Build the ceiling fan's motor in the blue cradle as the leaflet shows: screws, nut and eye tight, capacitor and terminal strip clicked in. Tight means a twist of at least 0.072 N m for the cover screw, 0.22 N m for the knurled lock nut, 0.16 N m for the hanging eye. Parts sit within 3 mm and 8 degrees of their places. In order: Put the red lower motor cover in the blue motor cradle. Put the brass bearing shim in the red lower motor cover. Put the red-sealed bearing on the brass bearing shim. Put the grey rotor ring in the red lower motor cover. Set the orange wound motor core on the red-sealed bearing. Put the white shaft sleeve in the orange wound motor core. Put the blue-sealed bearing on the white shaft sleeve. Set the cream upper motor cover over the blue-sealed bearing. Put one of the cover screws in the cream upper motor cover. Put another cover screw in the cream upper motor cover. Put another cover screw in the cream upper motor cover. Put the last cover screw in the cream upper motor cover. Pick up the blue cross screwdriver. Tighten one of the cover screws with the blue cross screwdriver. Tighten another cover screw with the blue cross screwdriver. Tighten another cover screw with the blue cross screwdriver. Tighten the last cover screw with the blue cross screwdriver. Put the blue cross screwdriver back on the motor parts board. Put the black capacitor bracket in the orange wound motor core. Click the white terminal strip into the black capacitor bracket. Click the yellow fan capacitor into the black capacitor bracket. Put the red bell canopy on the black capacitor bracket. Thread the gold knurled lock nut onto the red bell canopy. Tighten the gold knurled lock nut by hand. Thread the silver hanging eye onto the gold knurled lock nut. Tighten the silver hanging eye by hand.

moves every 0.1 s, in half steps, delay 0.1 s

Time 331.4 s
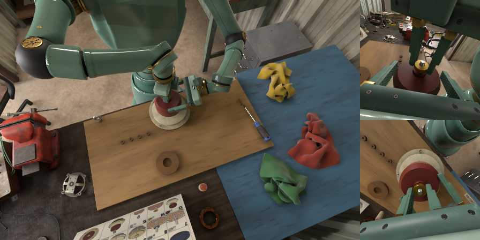C568 R489654341502600500533499594028e419582328 L488656342406530487486500599099e566653415

R498504500502622502500
R496504500500624502500 L502504500
R496504502500624502500
R496504500500624502500
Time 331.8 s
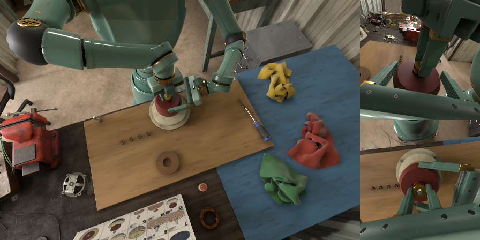C568 R490654341501600500594499534028e422572331 L488656342406530487486500599099e566653415

R496504500500624502500e519462521
R496504500500622502500
R496504500500616502500
R496504500500572502500
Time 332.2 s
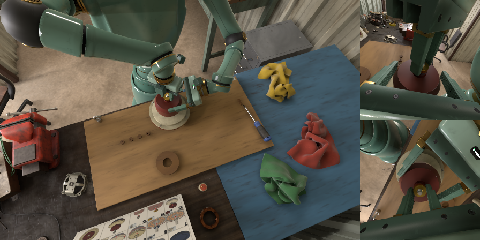C568 R490654341502600500585499447028e426564336 L488656342406530486486500599099e566653415

R496504500500526502500
R496504500500504502500
hold
R500500500500500500500
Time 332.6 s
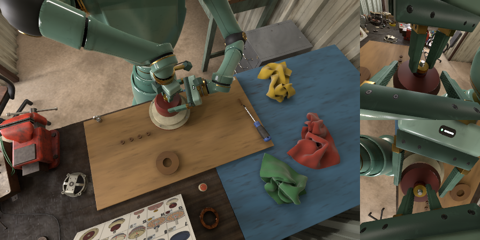C568 R490654341502600501563499422028e427560338 L488656342406530486486500599099e566653415

hold
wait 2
R500500500500500500500
hold
hold
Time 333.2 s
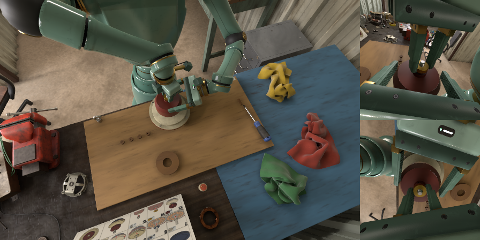C568 R490654341502600501562500422028e428560338 L488656341406530486486500599099e566653415

hold
R498500500498490500514
R498502502498446502510
R498504502498402502500
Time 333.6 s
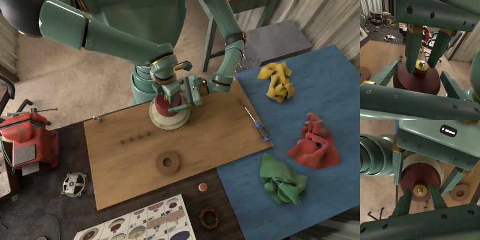C568 R490654341501600500567499426042e428560338 L488656342406530486486500599099e566653415

R498504500500380500500
R498500500500378500500
R498498502500376500500
R500500502500376500500
